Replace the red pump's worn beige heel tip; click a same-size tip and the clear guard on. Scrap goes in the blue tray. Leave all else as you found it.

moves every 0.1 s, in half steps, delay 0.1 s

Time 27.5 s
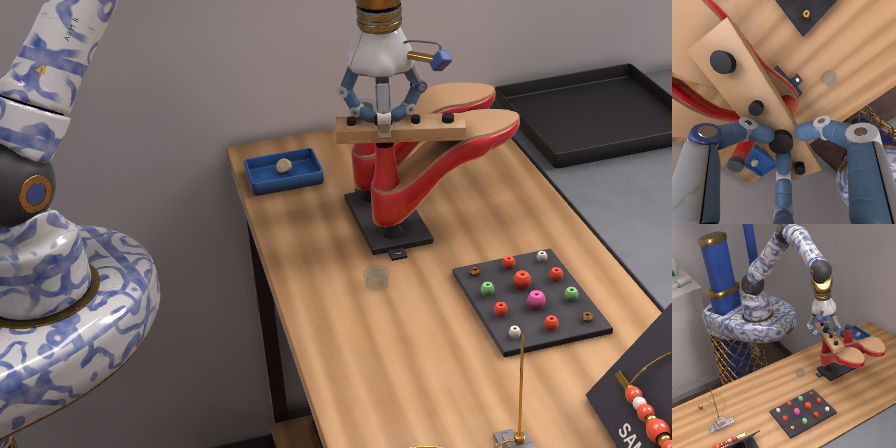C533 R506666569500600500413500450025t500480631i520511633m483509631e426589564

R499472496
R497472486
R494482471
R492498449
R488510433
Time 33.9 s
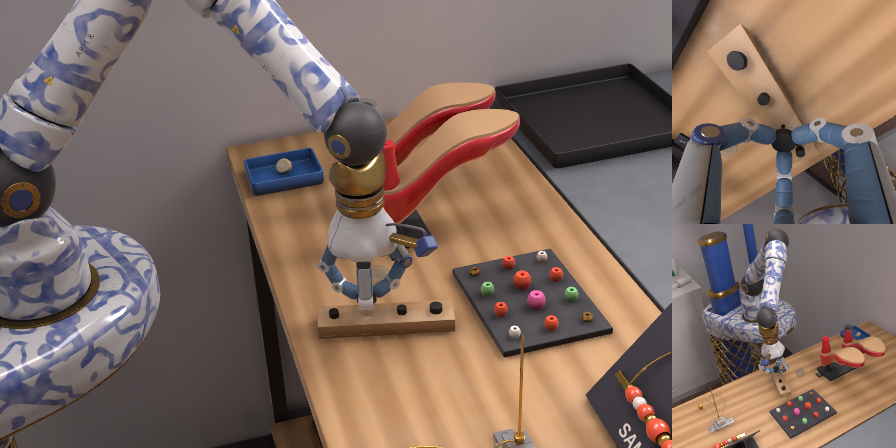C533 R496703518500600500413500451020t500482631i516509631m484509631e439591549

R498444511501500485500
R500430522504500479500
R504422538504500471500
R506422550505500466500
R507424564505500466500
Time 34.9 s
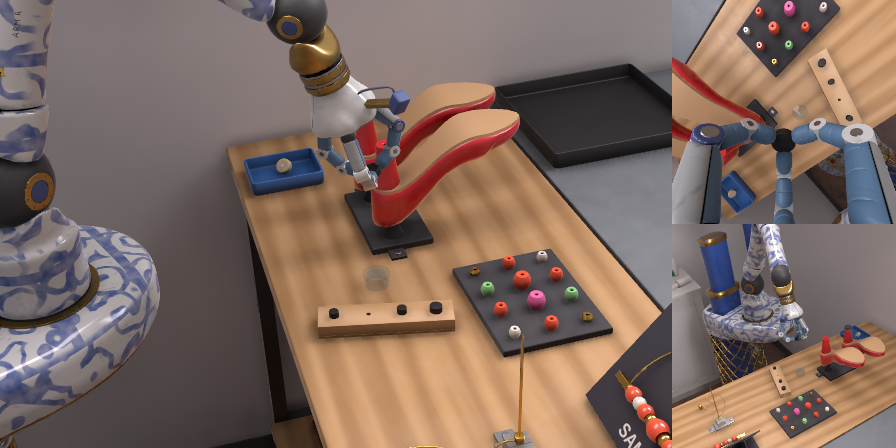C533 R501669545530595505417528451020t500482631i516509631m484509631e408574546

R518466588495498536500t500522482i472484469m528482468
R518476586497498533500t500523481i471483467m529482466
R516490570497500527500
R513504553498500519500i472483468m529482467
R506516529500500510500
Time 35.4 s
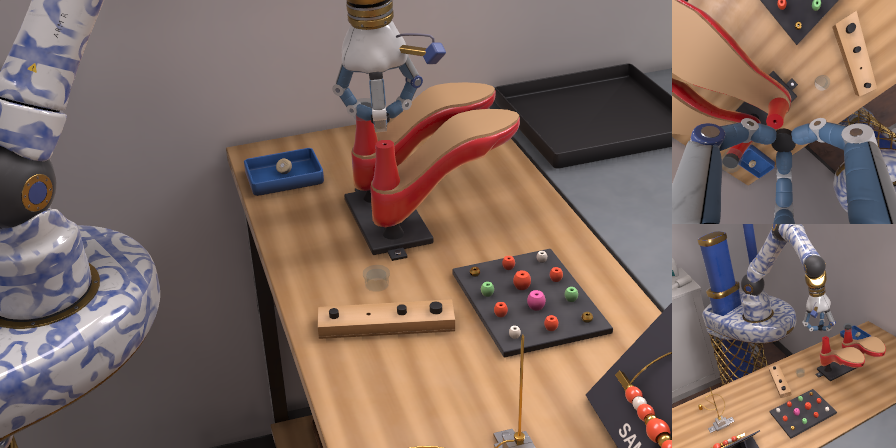C533 R505662566503600500413503451020t500482631i516509631m484509631e422586562

R502522512t500519485i475485474m526483473
Rt500516488i478487479m522485478
R500504500t500514489i480488482m520486481
Ri481488483
R500500500
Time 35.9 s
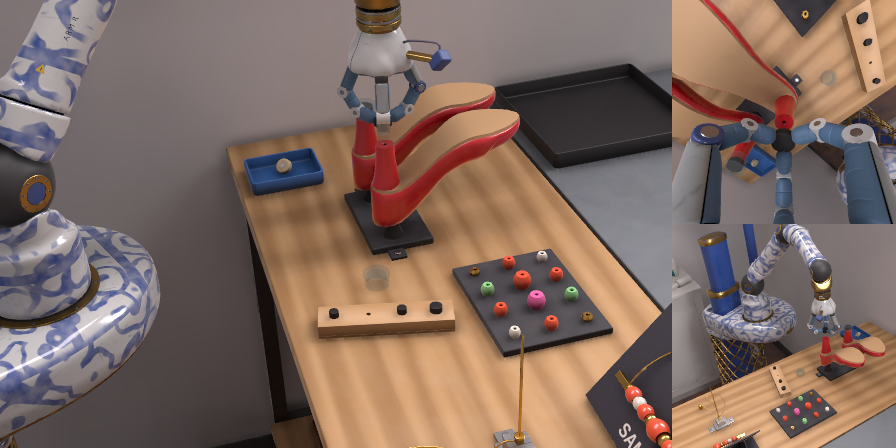C533 R505665569500600500413500451020t500482631i515509631m484509631e425589565

R500502498t500515489i479488481m521486480
R502508498504500499500
R502512498506500499500t500516488i479488480m522486479
R502514498
R502516498
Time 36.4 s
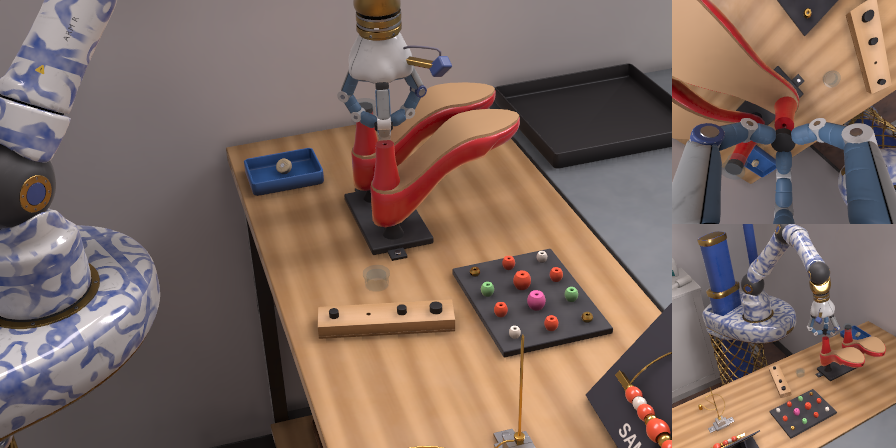C533 R506667568501600503413502451020t500481631i515509631m484509631e426589564

R500514498
R500510500
R500508500
R500508500
R500506500
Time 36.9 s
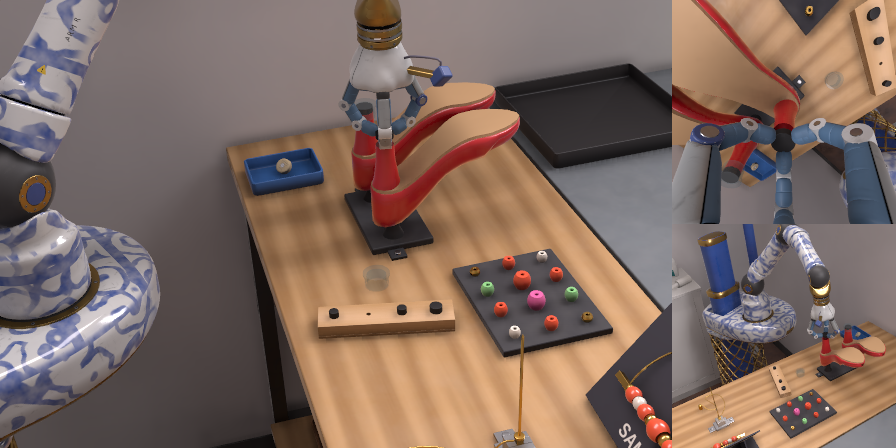C533 R506670568501600503413502450020t500481631i515509631m484509631e426590565

R500508500
R500510500t500519486i476486476m524484474
R500512500t500521484i474484472m527483470
R500512500t500523481i471483468m529482466
R500508500500500500500
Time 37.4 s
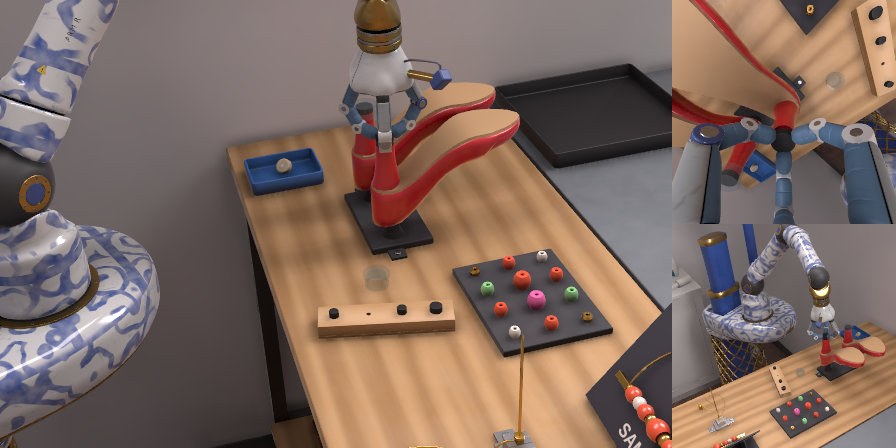C533 R506672568501600503413502450020t500482631i515509631m484509631e426590565

hold
hold
R500514500
R500522500
R500528500
R500532500m530483467
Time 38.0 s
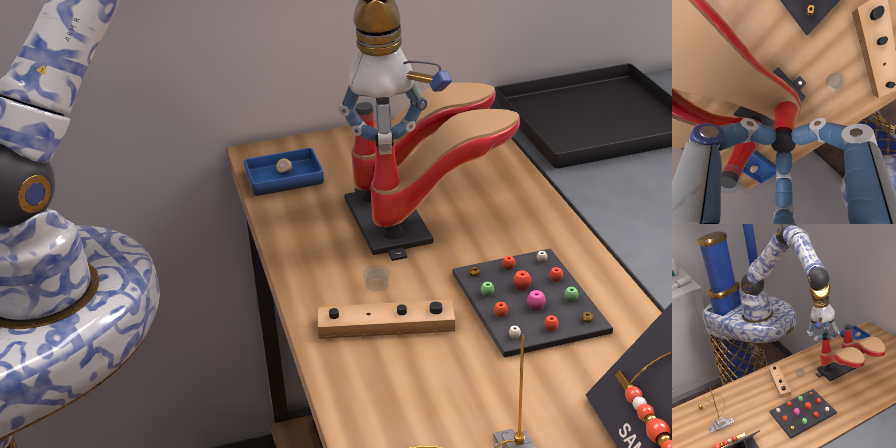C533 R506672568502600503413503450020t500482630i515509630m484509631e426590565

R500532500
R500536500500500502500
R500538500
R500534500
R500524500
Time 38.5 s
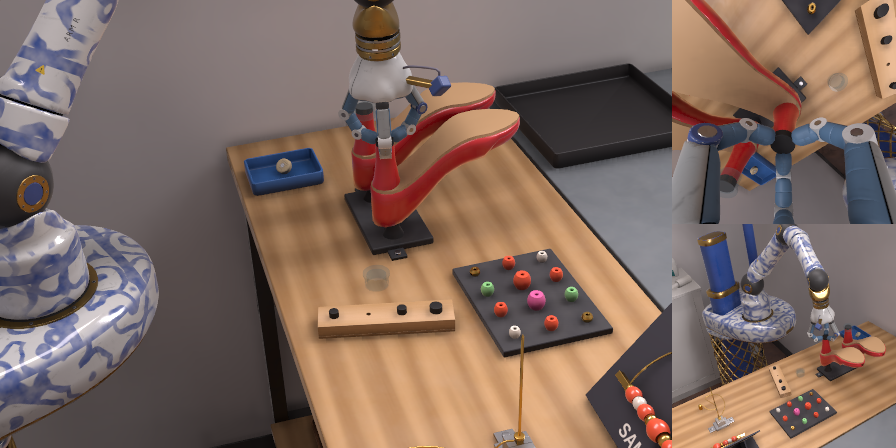C533 R506674568502600504413504450021t500481629i516509629m484509629e427590565

R500514500
R500504500
R500498500
R502496500
hold
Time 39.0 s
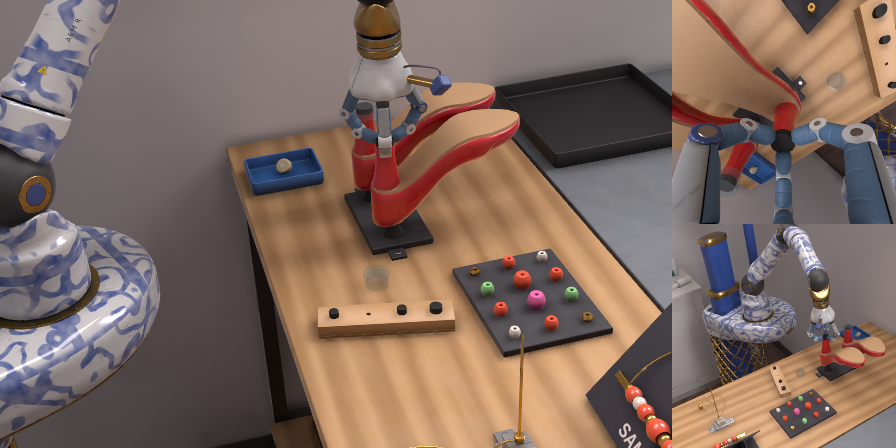C533 R506673568501600503413503450020t500481630i515509630m484509631e426590565

Rt500521483i473484472m528484470
Rt500522481i472483468m529483466
Rt500518488i477486478m524486477
R500500500t500507496i491494494m510494494
Rt500499500i500500501m500500501
Ri501501500m499501500
R500500500t500498500i502501500m498501500
R500486500t500498500i502501500m498501500
R499474496t500494500i505503500m495503500
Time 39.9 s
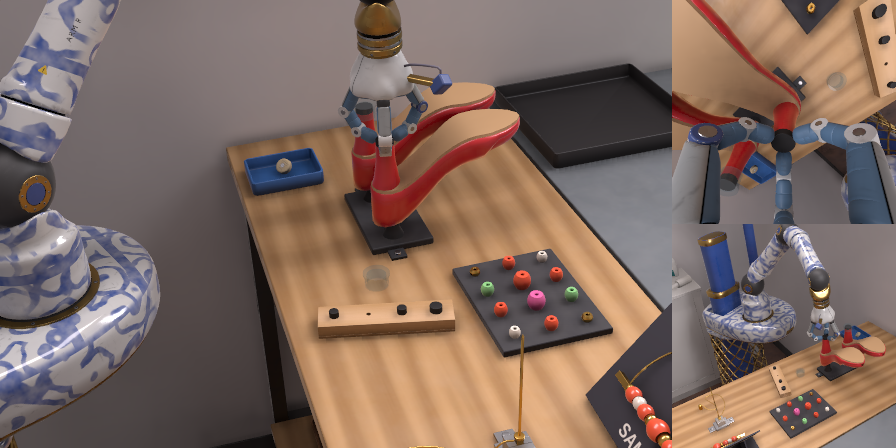C533 R506673568501600503413502450024t500479631i517510631m482510632e426590565

R497474484t500489501i510506502m491506501
R494484469
R487504446498500500500t500494501
R483528426t500498501m497501500
R482554422498500500500
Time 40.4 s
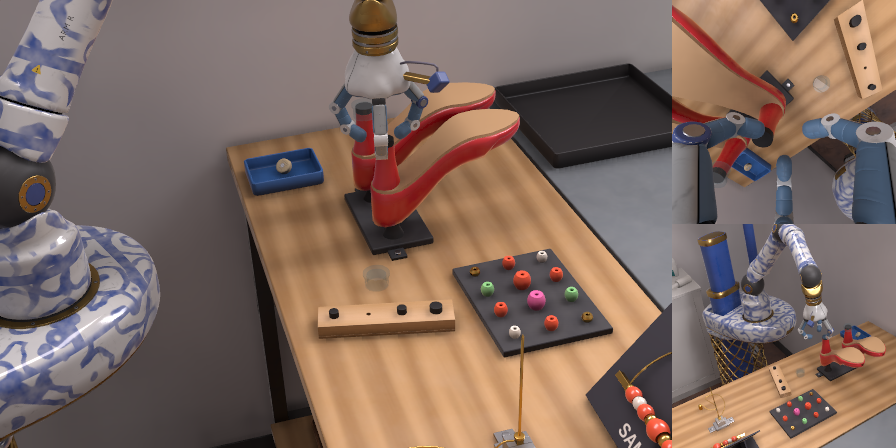C533 R504670560501600503413502450046t500468632i526515633m473516633e425587562

R483576426
R486590440496500501500i501500500
R490598453
R494596471
R497588484
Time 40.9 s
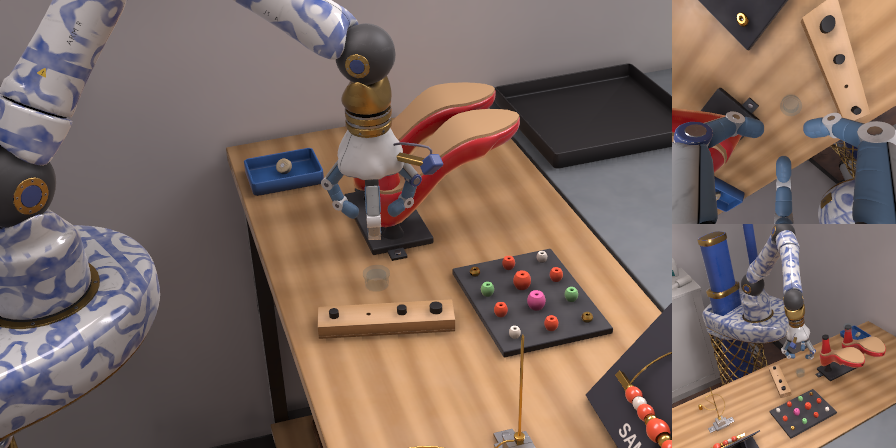C533 R500692543500600501413500450048t500468633i527516633m472516633e430589559

R499566494
R500544498
R498520500
hold
R500500500
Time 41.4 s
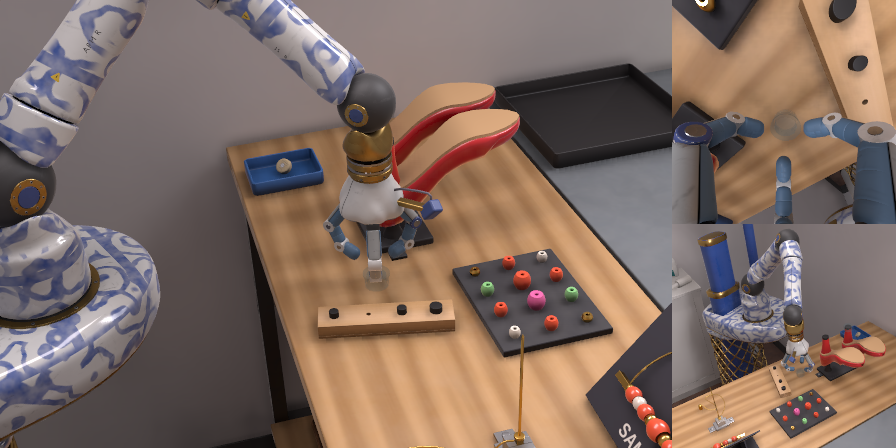C533 R499705542500600500413500450048t500468633i528516633m472516633e436595561

hold
hold
R500508498
R501518494
R501526494
R502528498
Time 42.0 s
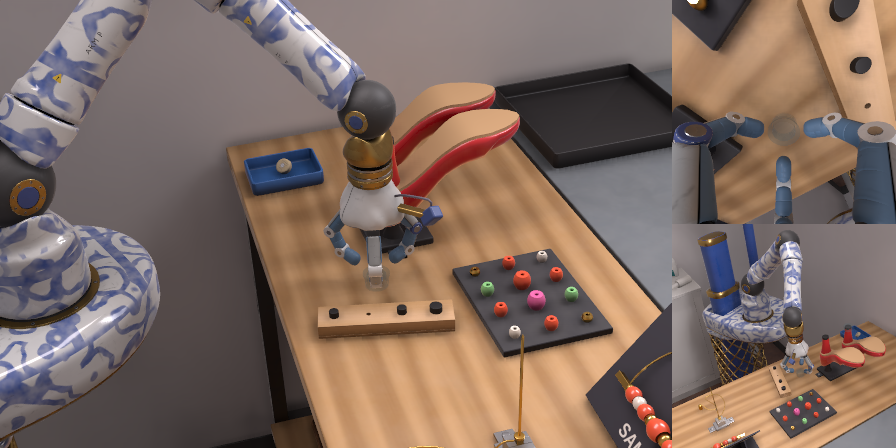C533 R499708541500600501413500450048t500468633i528516633m472516633e438596561

R500524500
R500518500
hold
hold
R500500500
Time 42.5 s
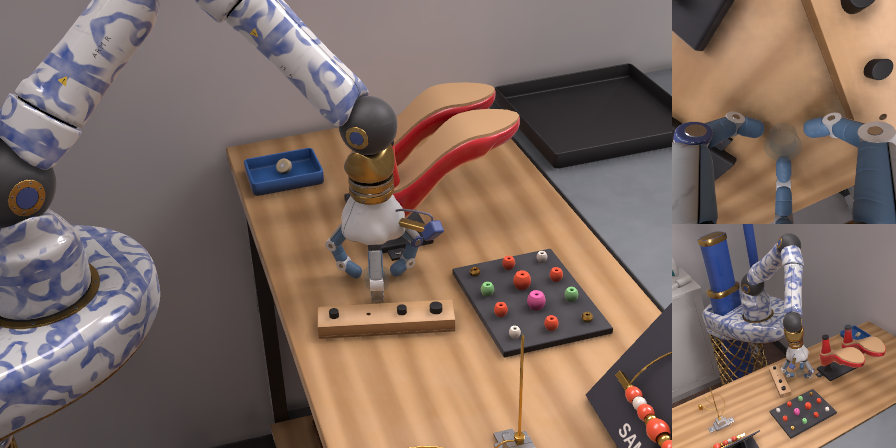C533 R500713541500600500413500450048t500468633i528516633m472516633e440598561

hold
Rt500502500i497499500m503499500
Rt500508500i493496500m507496500
Rt500511500i489494500m510494500
Rt500506500i490495500m510494500
Rt500504500i495497500m505498500
Rt500504497i493496495m507496495
Rt500516489i479488481m522488481
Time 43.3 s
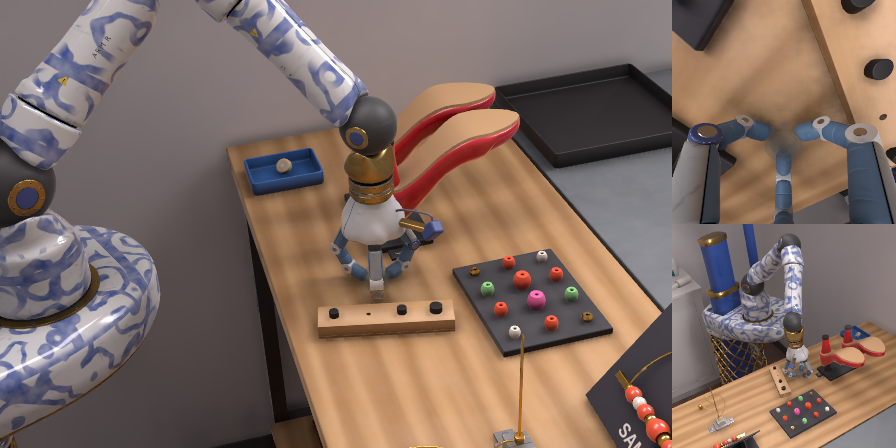C533 R499712541500600500413500450030t500476633i519511634m480511634e440598561

Rt500525480i469482466m531482466
R500498500t500527479i468482464m533481464
R500486500
R500468500
R500446502t500525479i468481465m532481465
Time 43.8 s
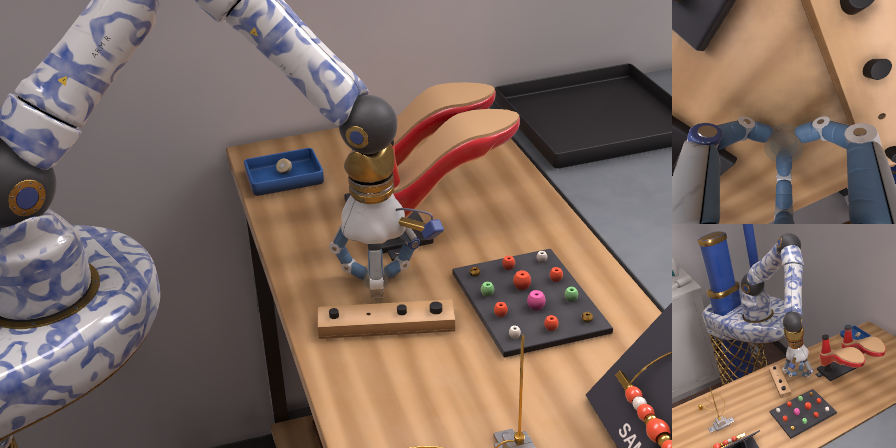C533 R500711541500600500413500450027t500478632i518511632m481511632e440598561

R501430506t500524480i469482467m531481467
R503414516498500500500t500523481i470482469m530482468
R505406524t500523482i470482470m530482470
R507406535t500522483i471483471
R509408543i471483472m529483471
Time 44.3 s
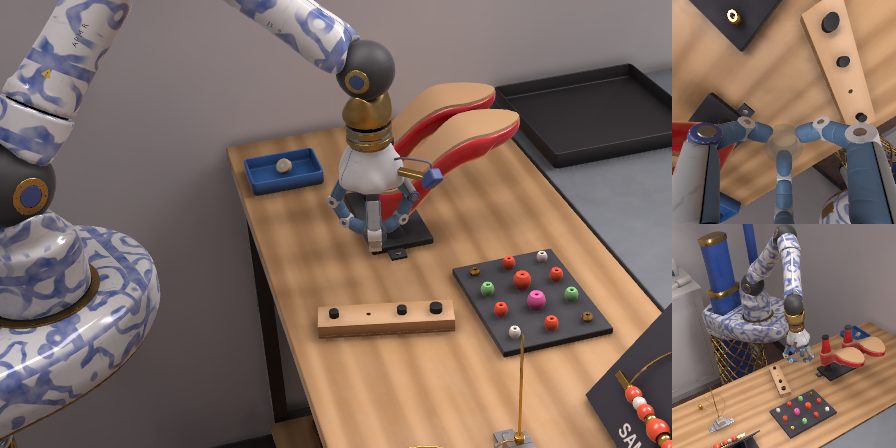C533 R500692544501600500413500450027t500479632i518511632m481511632e431590560

R511414553
R512418559t500521484i472483473m528483473
R513428565
R513440565500500502500i472483474
R512460557
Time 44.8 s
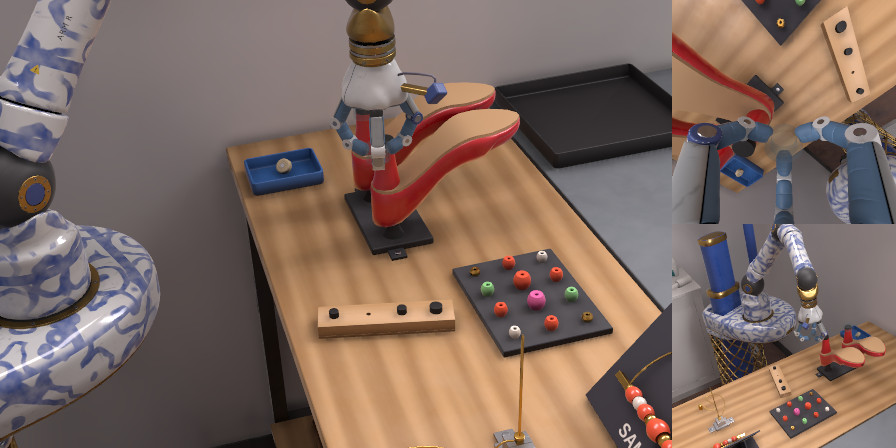C533 R503670558501600500413501451027t500478632i518511632m481511632e424587561

R509478545
R506498527
R503512514
R501512504
hold
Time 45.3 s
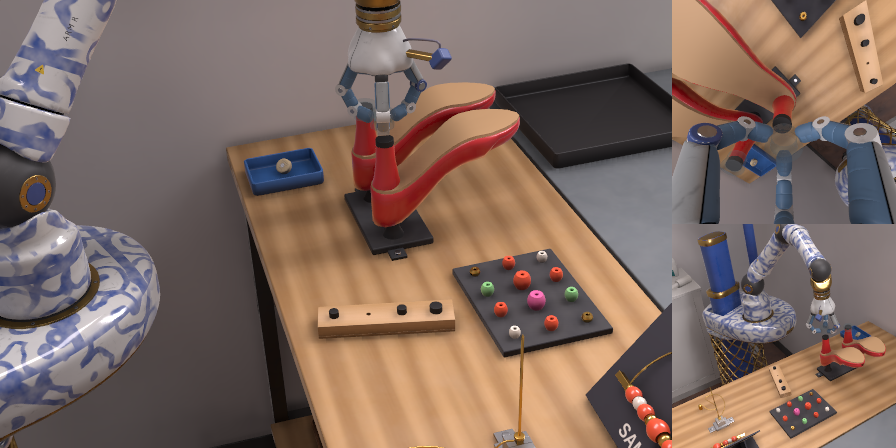C533 R506665568500600500413500451027t500478632i518511632m481511632e425589564

R500500500
hold
hold
R502506500
R504512499
R502516500
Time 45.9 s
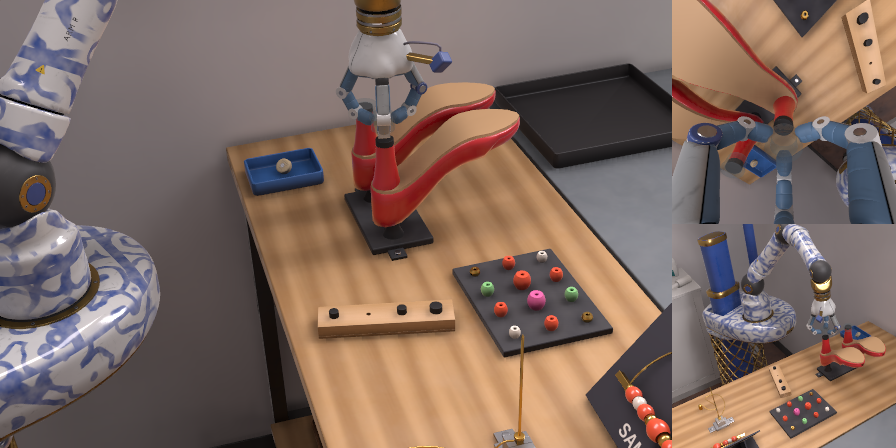C533 R506666568500600500413500450027t500478632i518511632m481511632e426589565

R500516500
R500512500
R500510500
R500510500
R500512500
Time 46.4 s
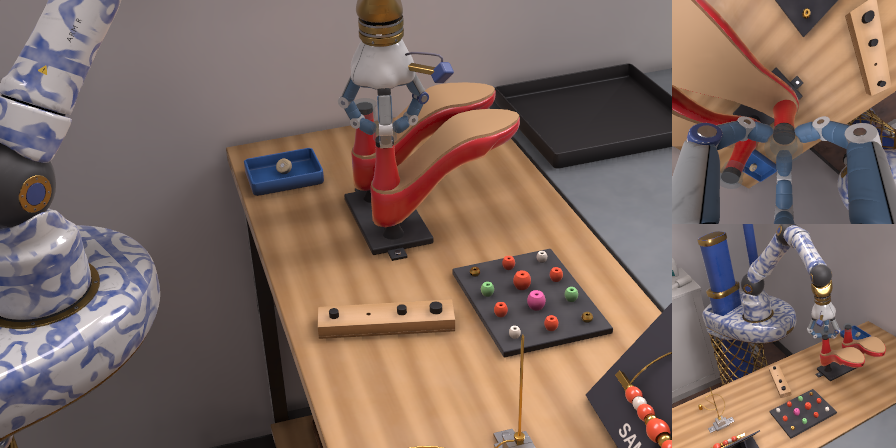C533 R506670568500600500413500450027t500478632i518511632m481511632e427590565

R500512500
R500512500
hold
R500502500
hold
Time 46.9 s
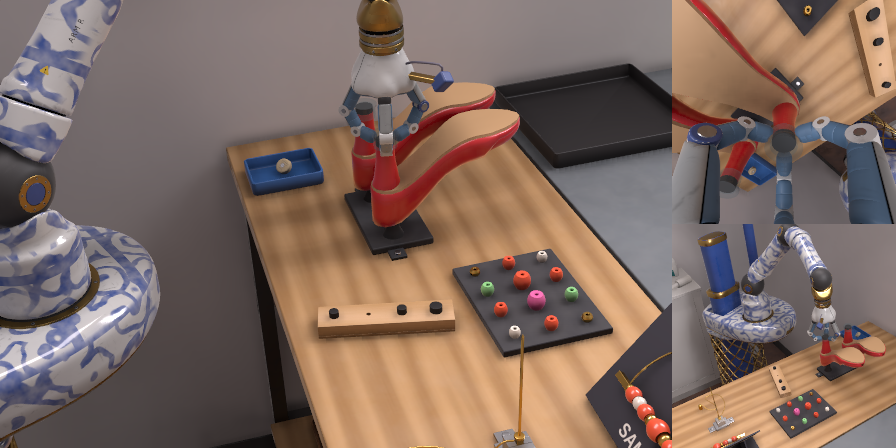C533 R506673568500600500413500450027t500478632i518511632m481511632e427591566

hold
R500506500
R500514500
R500518500i473484475m527482474
R500522500i472483474m528482473
R500528500t500522483i471483471m529483471
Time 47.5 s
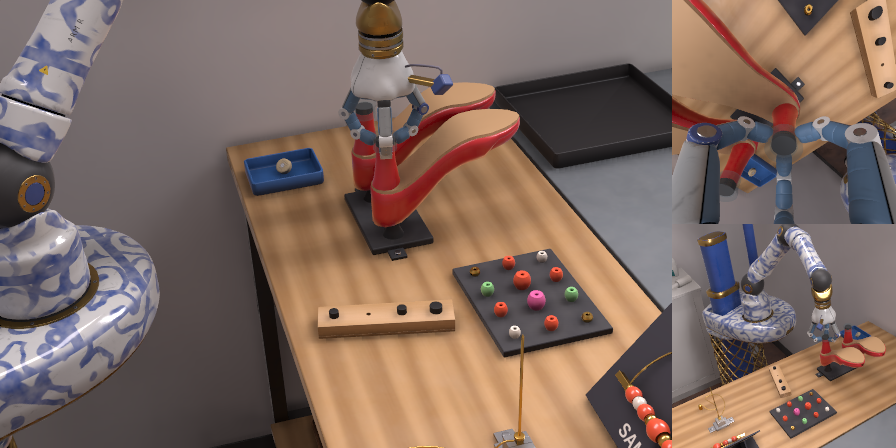C533 R506674568501600500413501450028t500478631i518511631m481511632e427591566

R500532502t500524482i469482469m531482469
R502532502t500525481i468481467m532481466
R502530502t500526481i468481467m533481466
R502522500
R502512500
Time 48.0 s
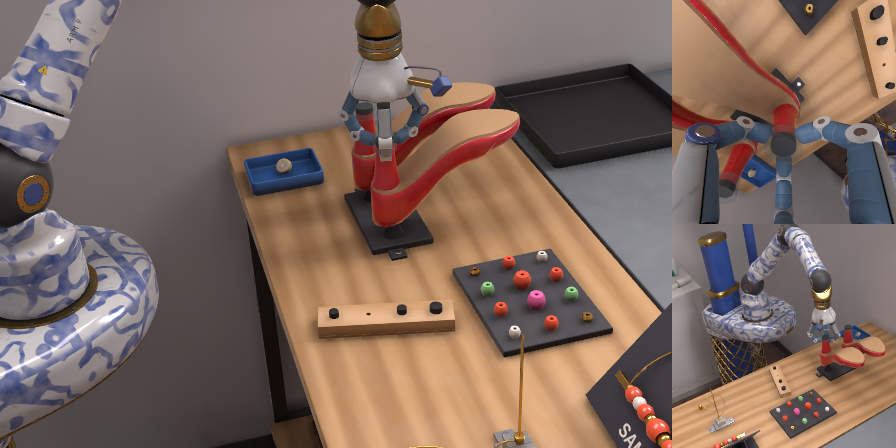C533 R506674568501600500413501450028t500478630i519511630m480511631e427591566

R502506500i468481466
R502500500t500526480m533481465
R502498500
hold
Rt500525481i469482467m532482466
hold
Rt500523482i470482469m531482468e500504508
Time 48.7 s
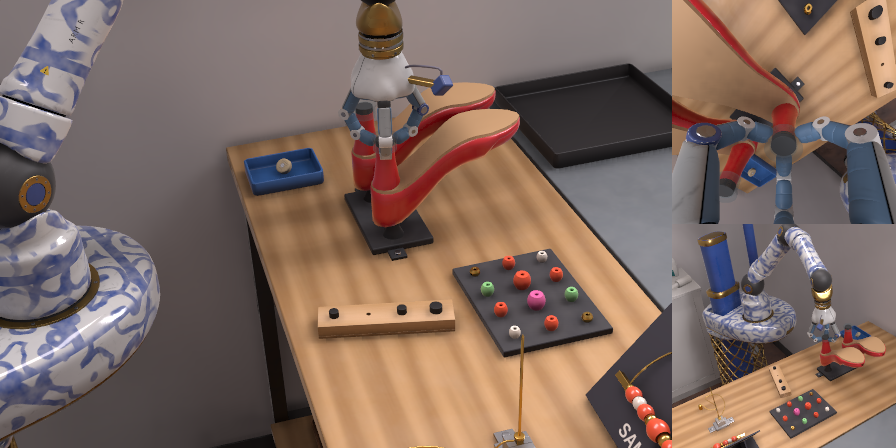C533 R506674568500600500413500450027t500478631i518511631m481511632e427591566

R502500500t500523483i470482470m530482470e499514525
R502502500e497526537
Rt500522483i471483471m530483470e499532543
Re499538547
R502504500t500519487i475485478m526485478e501540545
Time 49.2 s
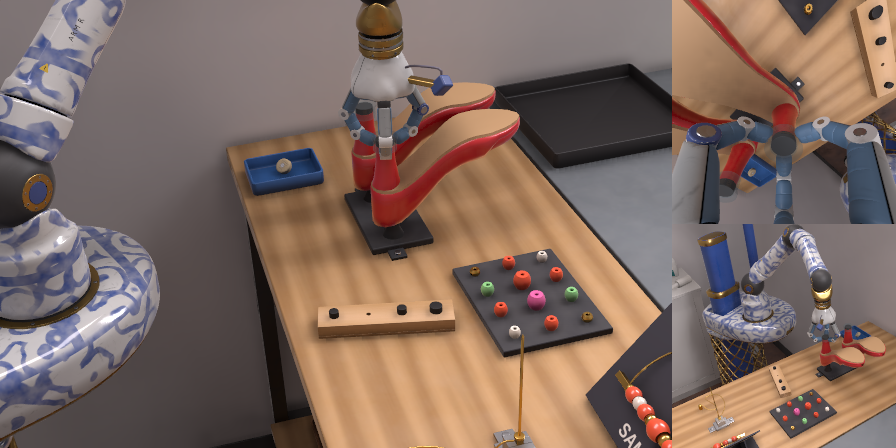C533 R506674568500600500413500451027t500478631i518511631m481511632e426595573

Rt500508496i489493494m511493494e502530530
R502506500t500499500i499500500m500500501
Ri501500500m499500500
Rt500498500i502501500m499501500
Rt500497500i502501500m499501500
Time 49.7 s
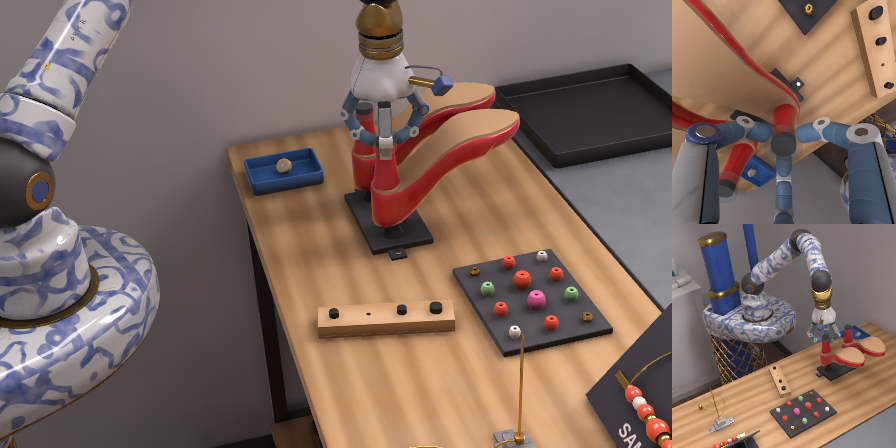C533 R506674568501600500413501450030t500477631i519511632m479512633e426601579

Rt500494500i504502500m497502500
R500492500t500491502i510505503m491505503
R500480500t500489507i512506508m487507508
R498464500502500498500i509505507m491505506
R498452498503500493500m496502503
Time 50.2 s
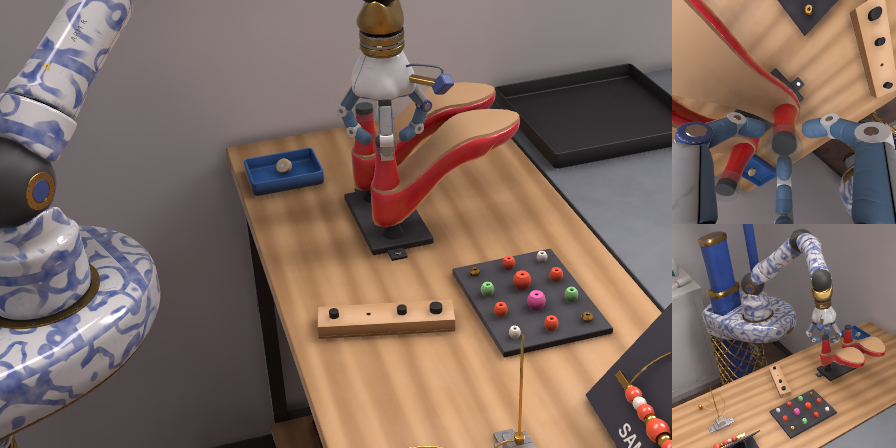C533 R506672568500600500413500450050t500467634i528516635m471517636e426601579

R493444497505500483500
R487442497509500474500t500500501
R478444494512500467500
R473450489513500463500e403444473
R467456488513500463500t500499500e398448468
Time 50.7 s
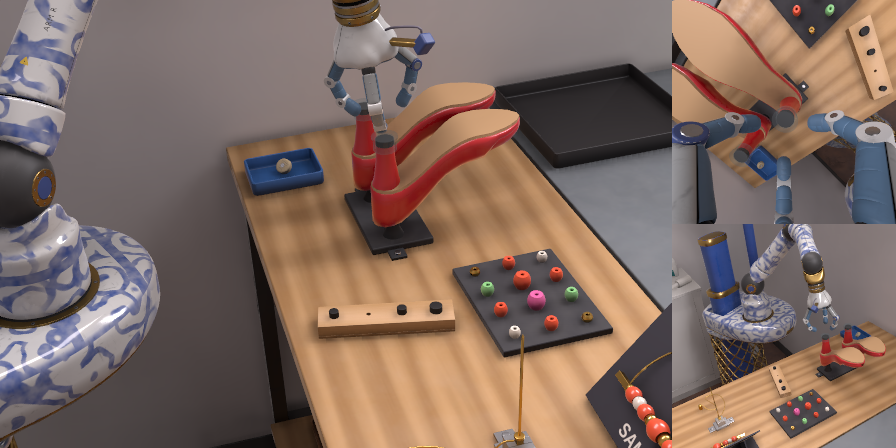C533 R504658568519598507415519451059t500463639i532519639m467519639e412589574

R463460487513500465500e398454460
R463464487512500467500
R463470487509500472500
R467478488506502478500
R476486491505502485500
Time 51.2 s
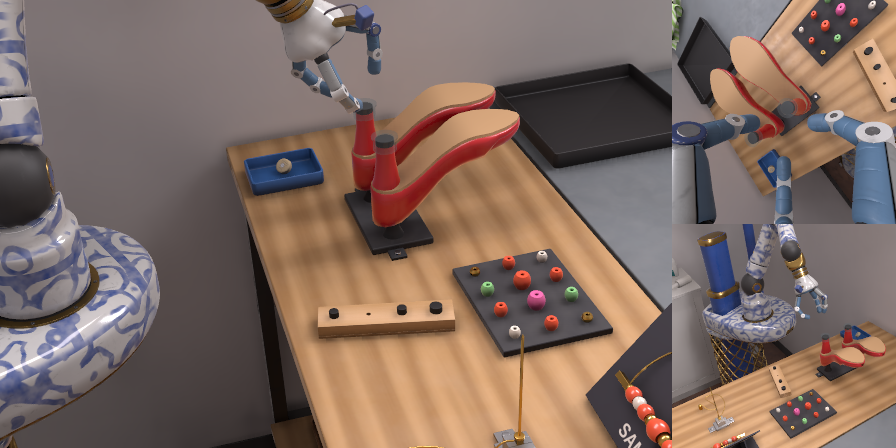C533 R495648564548586517426550455059t500462639i532519639m467519639e386578564

R487492497
R496496499
hold
hold
hold
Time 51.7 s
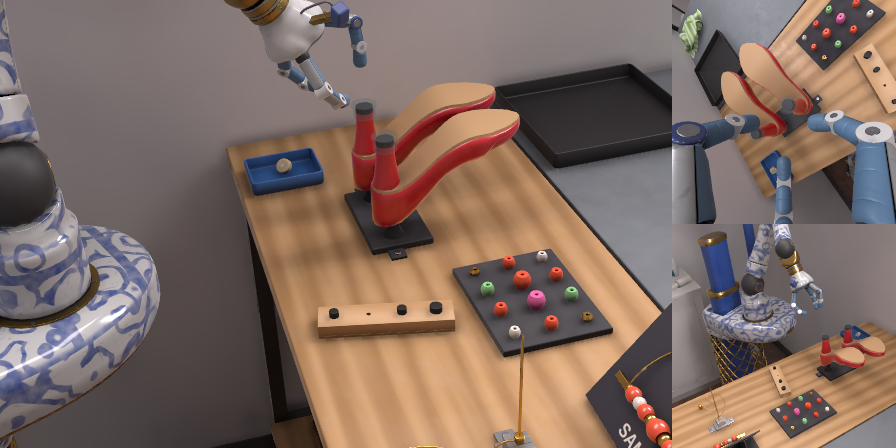C533 R492646563554582519430556457059t500462639i532519639m467519639e379578563

hold
hold
hold
hold
hold
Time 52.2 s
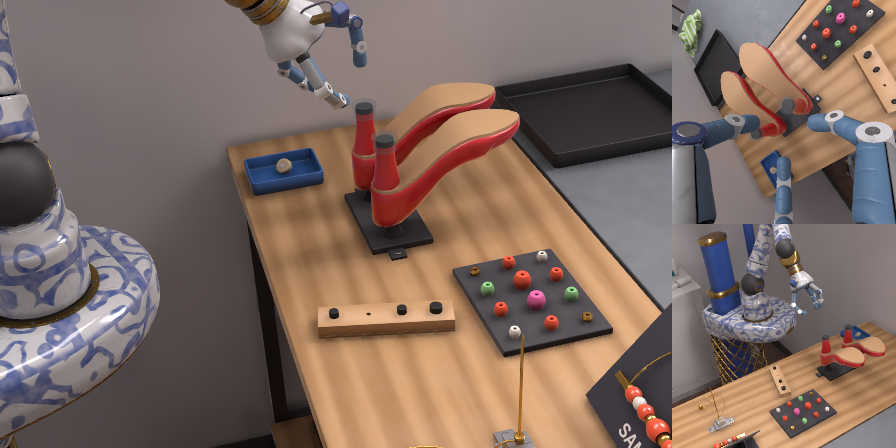C533 R492646563554582519430556457059t500462639i532519639m467519639e380578563

hold
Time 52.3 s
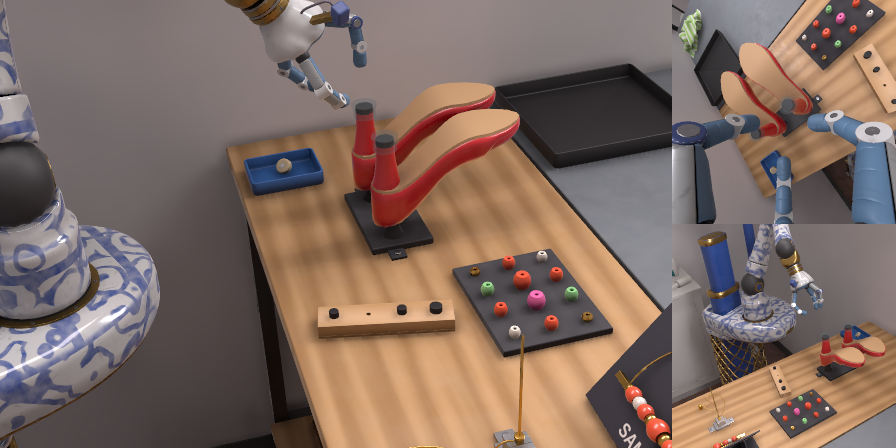C533 R492646563554582519430556457059t500462639i532519639m467519639e380578563

hold
hold
hold
hold
hold
hold
hold
hold
hold
hold
hold
hold
hold
hold
hold
hold
hold
hold
hold
hold
hold
hold
hold
hold
hold
hold
hold
hold
hold
hold
hold
hold
hold
hold
hold
hold
hold
hold
hold
hold
hold
hold
hold
hold
hold
hold
hold
hold
hold
hold
hold
hold
hold
hold
hold
R500500500
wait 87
done
